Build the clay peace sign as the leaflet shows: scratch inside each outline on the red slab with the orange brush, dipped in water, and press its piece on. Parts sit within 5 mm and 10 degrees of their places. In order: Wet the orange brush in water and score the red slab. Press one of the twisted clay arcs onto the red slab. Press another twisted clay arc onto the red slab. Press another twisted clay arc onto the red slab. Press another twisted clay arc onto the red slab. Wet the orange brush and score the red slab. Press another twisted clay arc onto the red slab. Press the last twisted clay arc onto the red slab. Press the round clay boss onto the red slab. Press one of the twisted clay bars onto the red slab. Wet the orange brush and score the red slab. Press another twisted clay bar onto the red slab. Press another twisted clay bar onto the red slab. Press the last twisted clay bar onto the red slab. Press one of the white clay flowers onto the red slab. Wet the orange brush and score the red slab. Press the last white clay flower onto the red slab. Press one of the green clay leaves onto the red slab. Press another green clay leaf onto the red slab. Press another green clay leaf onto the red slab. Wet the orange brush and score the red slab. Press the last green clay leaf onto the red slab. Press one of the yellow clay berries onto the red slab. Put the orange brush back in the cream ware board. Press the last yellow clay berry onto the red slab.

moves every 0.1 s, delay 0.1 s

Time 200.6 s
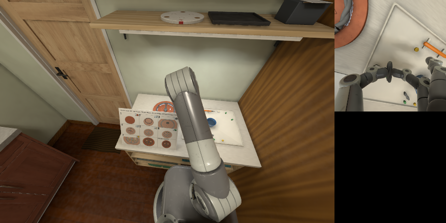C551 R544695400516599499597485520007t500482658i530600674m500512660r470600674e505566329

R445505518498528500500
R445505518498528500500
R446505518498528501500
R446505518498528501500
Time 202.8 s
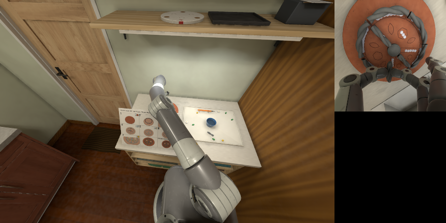C551 R485700419501598480565485426007t500482658i530600674m500512660r470600674e492602339

hold
R504504496
R507508492
R505508493
R502506497
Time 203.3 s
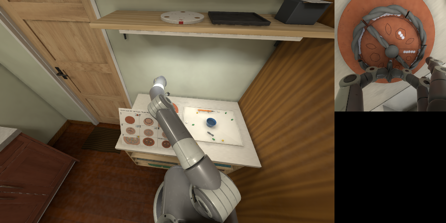C551 R487702417501598480565485426007t500482658i530600674m500512660r470600674e491600338

R501505499
R501503500
R501501501
R502501501
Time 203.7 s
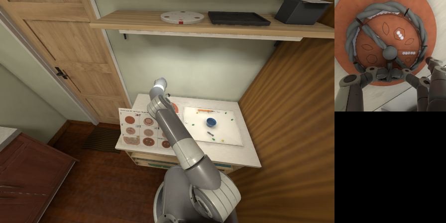C551 R487704417501598480565485426007t500482658i530600674m500512660r470600674e491601338

R502502501501500498500
R501502500503500496500
R499501499504500495500
R499501499505500495500
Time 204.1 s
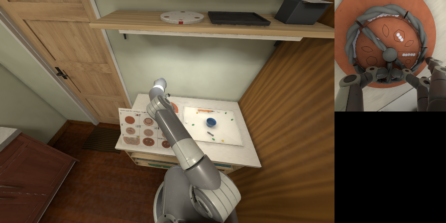C551 R488705417504598483564484425007t500482658i530600674m500512660r470600674e488601336

R500502500504500496500
R500502500502500497500
R500503500501500498500
R500504500
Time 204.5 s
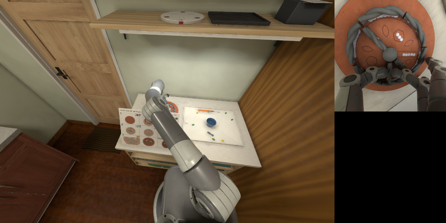C551 R487706417510599488564484424007t500482658i530600674m500512660r470600674e485601334

hold
hold
R501501500t500502499m500497498
R501500500t500500501m500499500
Rt500498500m500501500
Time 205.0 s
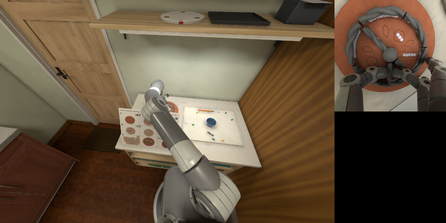C551 R487706417510599488564484424008t500482658i530600674m500513660r470600674e485601334

R501499500t500497500m500503500
R501495500t500495500m500505500
R501489499t500499500i500503498m500503500r500503498
R507483496500497500500t500492500i500514492m500509500r500513492
R515480491500494500500t500495500i500519488r500516490
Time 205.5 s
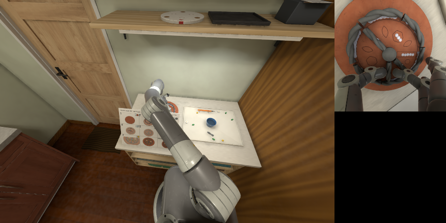C551 R488703417510599488564484425015t500479658i530601673m500517660r470601673e484597333

R528486483500491500500i500518488r500516489e497472488
R539495477500487500500i500512491r500513490e499470487
R546499474500484500500i500507494r500509493e504469489
R549499472499483500500i500505496r500506495
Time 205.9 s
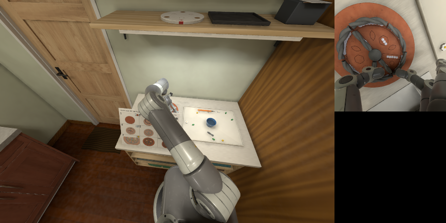C551 R502698409511599490576485436026t500474658i530621660m500524660r470620661e485583328

R551499471499483499500
R551500471500483499500
R549500471500483499500r500503497
R550499471500483499500
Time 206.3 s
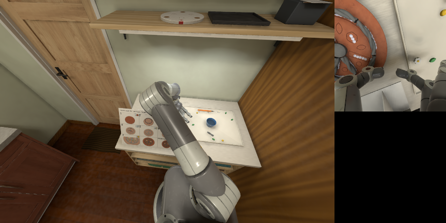C551 R524698396514599494590485459027t500473658i530625657m500524660r470621660e492570324

R550499472499483499500
R550499471499483499500
R551500471500483500500
R550500471500483500500r500504496
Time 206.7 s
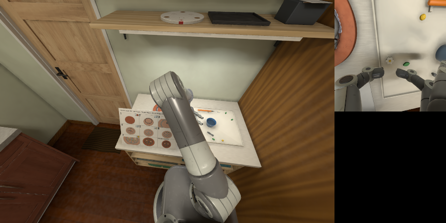C551 R546698383515599498598484485027t500473658i530625657m500524660r470622660e505558323

R551499472500483499500
R550499472499483499500
R550499471499483500500
R550499471500484500500
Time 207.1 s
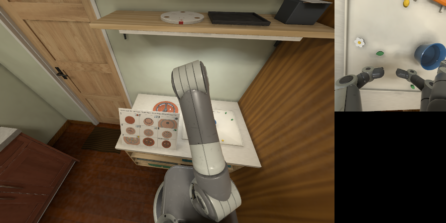C551 R569698371516599502598484512027t500473658i530625657m500524660r470622659e524550322

R545500474500485500500
R537500478500487500500
R526499485500491500500
R516499491500495500500
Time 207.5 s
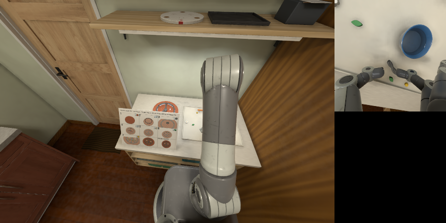C551 R587698360515599505593484533027t500473658i530625657m500524660r470622659e541545319

R507500496
hold
R500500500
hold
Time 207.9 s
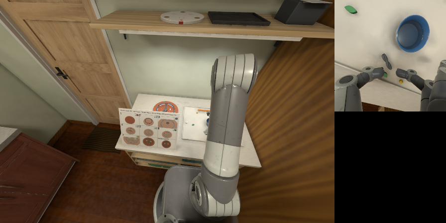C551 R589698359514599506592484536027t500473658i530625657m500524660r470622659e543545318

hold
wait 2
R500506500
R500512500
R500518500
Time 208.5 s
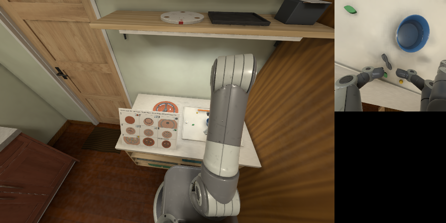C551 R590700359515599506592484535027t500473658i530625657m500524660r470622659e544547320

R500521500
R500516500
R500509500
R500503500
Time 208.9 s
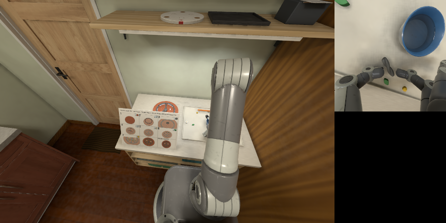C551 R589707359515599505592484535027t500473658i530625657m500524660r470622659e547551324

hold
hold
Rt500505500m500495500r500503497
hold
Rt500505500m500495500
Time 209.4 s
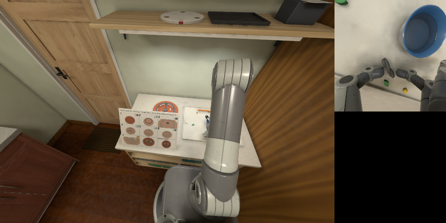C551 R589707359515599506592484535024t500475658i530625657m500522660r470622660e547551325

Rt500504500m500495500
Rt500503500m500495500
Rt500503500m500495500
Rt500504500m500495500
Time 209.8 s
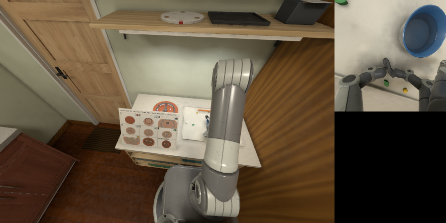C551 R589707359515599506592484535013t500479658i530625657m500516660r470621660e547551324

Rt500504500m500495500
Rt500505500m500495500
Rt500500499m500498499
R500501500t500502497i500497502m500495496r500501499
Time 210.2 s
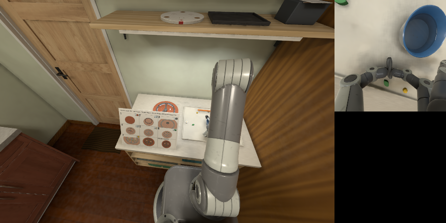C551 R589707359515599506592484535008t500482659i530625657m500513661r470621660e547551324

Ri500493506m500494496r500497503
Rt500504498i500492507m500494497r500494505
Ri500492506r500494505
Ri500492506r500494504
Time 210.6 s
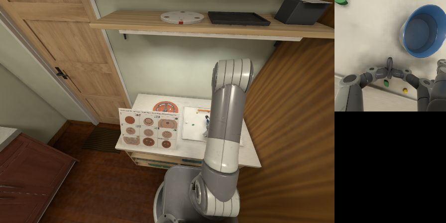C551 R589708359515599506592484535008t500482658i530619662m500513660r470617664e547551325

R500497500i500494505r500495503
R500491500i500492505
R499482500500499500500
R497473502500496500500i500496502m500494497r500504497
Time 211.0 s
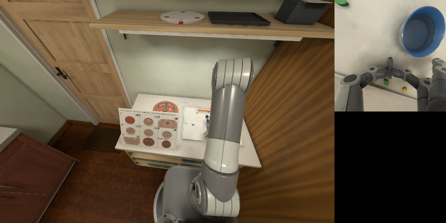C551 R589705359514599506592484535007t500482658i530609669m500513660r470606671e545548322

R491474505500490500500i500496502
R483483510500481500500i500495503
R477493514500474500500
R473498518501469501500i500495502
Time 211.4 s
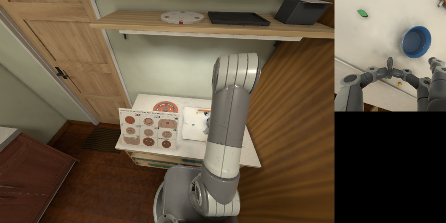C551 R584696362513599509582484554007t500482658i530603672m500513660r470606672e544543315

R471500519501466501500
R471499519501465501500
R470499519501465502500
R470500519500465502500
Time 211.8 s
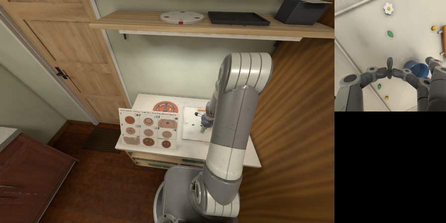C551 R571695371506599515544484588007t500482658i530599674m500513660r470606672e549542314

R471500520500466502500
R470500520500466502500
R470500520500466502500
R471500520500466502500
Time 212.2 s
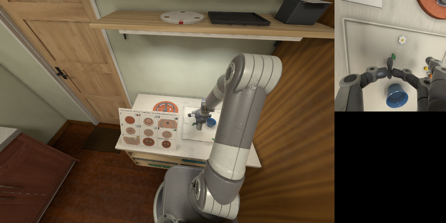C551 R557695379495599515493485599007t500482658i530599674m500513660r470606672e555545316

R471501520500466502500
R470502520500465502500
R470502520499466502500
R471502520499466502500
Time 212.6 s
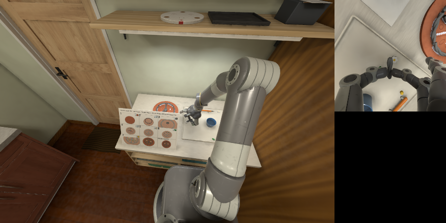C551 R544696388487599509444485581007t500482658i530599674m500513660r470606672e559551322

R470502520499466502500
R470503520499466501500
R469503521500466501500
R469503521500466501500
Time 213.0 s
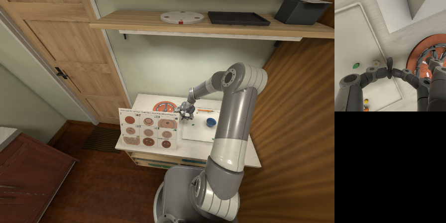C551 R531697397483598499411485542007t500482658i530599674m500513660r470606672e560561331

R470503520499466501500
R469503520499466500500
R468503520499466500500
R468503520499466500500
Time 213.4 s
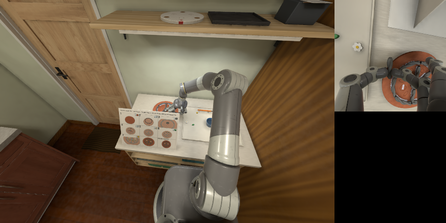C551 R517698406485598488402484491007t500482658i530599674m500513660r470606672e554573341

R470503519500467499500
R473503517500470499500
R478502513500477500500
R486502509500485500500
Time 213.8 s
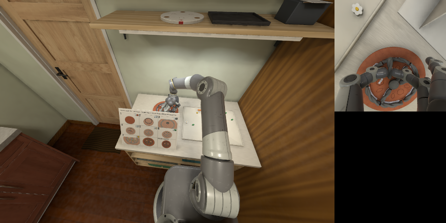C551 R505699414493598482417484447007t500482658i530599674m500513660r470606672e544585347

R494501505500492500500
R498500501
hold
hold
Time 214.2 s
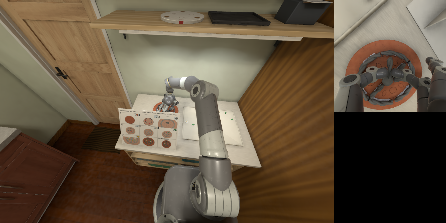C551 R502700415495598481423484438007t500482658i530599674m500513660r470606672e541587348

hold
R500500500500500499500
hold
hold
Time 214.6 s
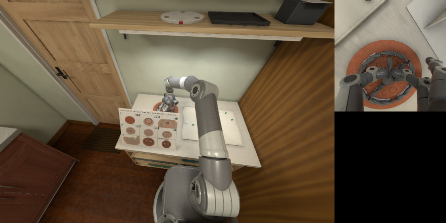C551 R502700415496598481423485438007t500482658i530599674m500513660r470606672e541587348

R500504501
R500508501
R500510501500499500500
R500508500
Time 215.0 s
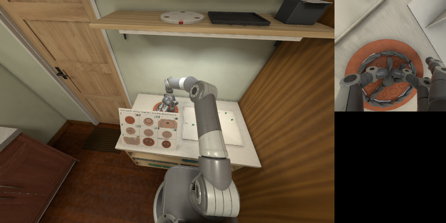C551 R502703416496598481423485438007t500482658i530599674m500513660r470606672e540589349

R500505500
R499503500
R499502501
R498501502501500501500
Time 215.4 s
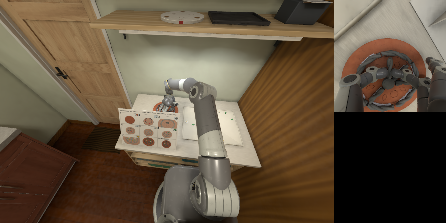C551 R502704416496598481423485438007t500482658i530599674m500513660r470606672e540591349

R499501501502500502500
R500501500504500503500
R501501499505500504500
R501501500505500505500
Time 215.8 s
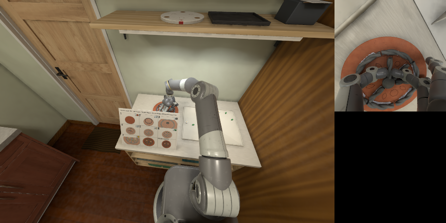C551 R502705416492599486424485437007t500482658i530599674m500513660r470606672e543588348

R500502499504500504500
R500502500503500503500
R500503500
R500504500
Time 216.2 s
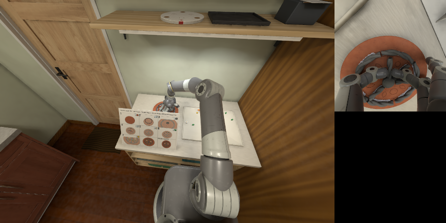C551 R501706417488599490425484436007t500482658i530599674m500513660r470606672e547586348

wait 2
R500502500t500502499m500495497r500504497
R500501500t500501500m500498499r500502499
Rt500499500m500501500r500501500
R500500500t500498500m500502500
R500496500t500496500m500504500
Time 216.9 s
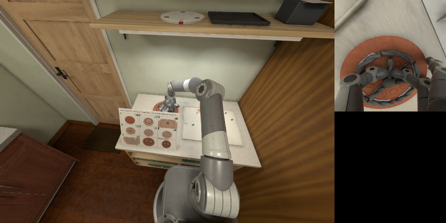C551 R501706416488599490425484436008t500482658i530599674m500514660r470606672e547586348

R501491499500501500500t500499500m500501500r500499500
R503484498500506500500t500494500i500510494m500507500r500508495
R507480495500511499500t500493500i500517490m500509500r500513490
R512485492500520499500i500519488r500514490
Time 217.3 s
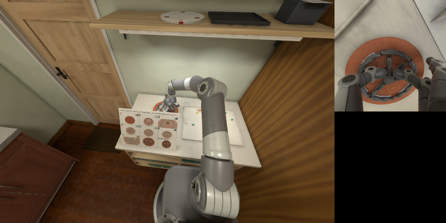C551 R503700415487599492419485443019t500477658i530607669m500519660r470611668e548580345

R517494489500529500500i500515490r500512491
R520499487500533500500i500510493r500508493
R520500486500533499500i500506495
R519499486500533499500r500503497
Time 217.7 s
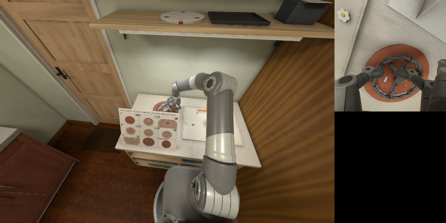C551 R511698410486599498402486487028t500473658i530623658m500524660r470620661e552570339

R519499487500534499500i500502498r500505496
R521500487499534499500i500504496
R520500487499533499500
R519499487499533499500
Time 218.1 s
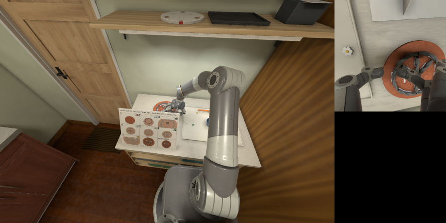C551 R519698405488599505408487537029t500473658i530622660m500525660r470624657e551561333

R519499487499534499500
R519500487499534499500
R519500487499534499500
R519500487499533499500
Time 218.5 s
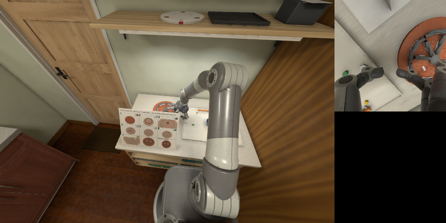C551 R528698399493599509440489579029t500473658i530622660m500525660r470625657e546555329

R519499487499533499500
R519499487499534499500
R519500488499533499500
R518500488499531499500
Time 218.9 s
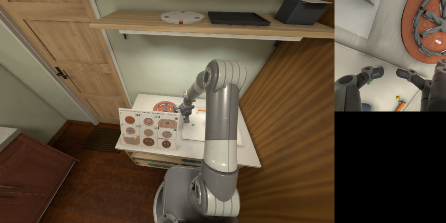C551 R537698393498600510487490599029t500473658i530622660m500525660r470625657e541551326

R516500490499528500500
R512500493499520500500
R507500495499512499500
R503500497500506499500
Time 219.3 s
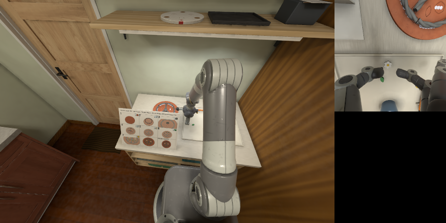C551 R542698390502600509520491598029t500473658i530622660m500525660r470625657e537550324

hold
hold
hold
hold
hold
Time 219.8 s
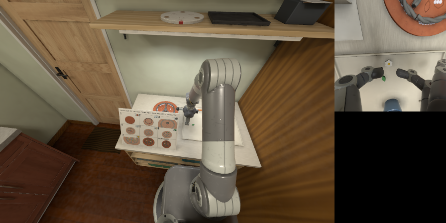C551 R542698390502600509521491597029t500473658i530622660m500525660r470625657e537550324

hold
R500506500
R500512500
R501519500500499500500
R501521500
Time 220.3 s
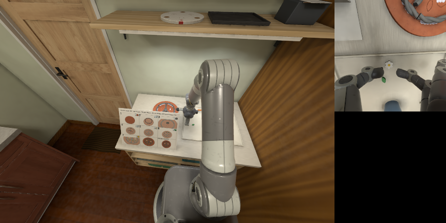C551 R542702390502600509521491597029t500473658i530622660m500525660r470625657e537553327

R500517500
R500509500
R500504499
hold
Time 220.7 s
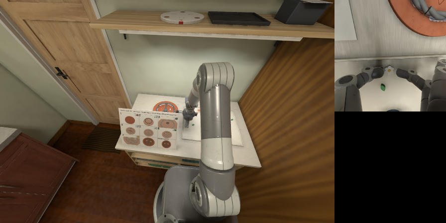C551 R543708390502600509520491598029t500473658i530622660m500525660r470625657e537556330

hold
Rt500504500i500503497m500496500
Rt500505500m500495500
Rt500505500m500495500
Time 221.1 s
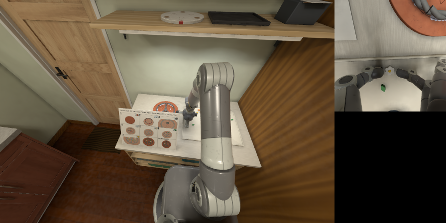C551 R542708390502600509520491598026t500474658i530621660m500523660r470625657e537556330

Rt500504500m500495500
Rt500503500m500495500
Rt500503500m500495500
R500500500t500499499m500498499r500499501
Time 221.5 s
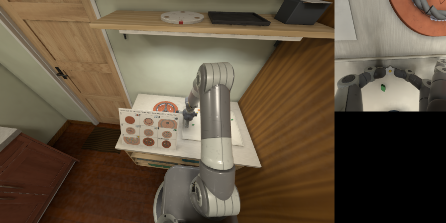C551 R542708390502600509520491598017t500478658i530621661m500519661r470625657e537556330

Rt500501498i500500499m500495497r500496504
Ri500496503r500493506
Rt500504499i500494504m500495498r500491507
Ri500496503r500492507
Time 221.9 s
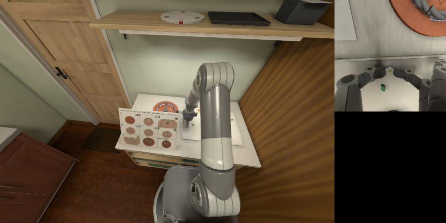C551 R542708390502600509520491598017t500477658i530615665m500517660r470619662e537556330

Ri500499501r500495504
Ri500501499
hold
hold
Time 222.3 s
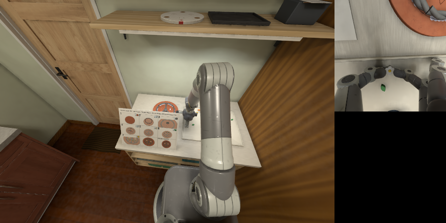C551 R542708390502600509520491598016t500478658i530611668m500518660r470612667e537556330

R500494500t500503498i500497502r500499501
R499487501500501500500i500495503
R497481504500505500500
R493480507499511501500
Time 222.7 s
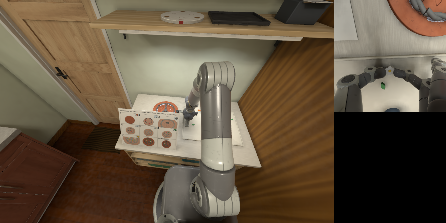C551 R542704390502600509522491597016t500478658i530608670m500518660r470611668e536553327

R487487514499521501500i500497502m500494497
R482496520499529500500
R478500523498533500500
R477500523499534500500
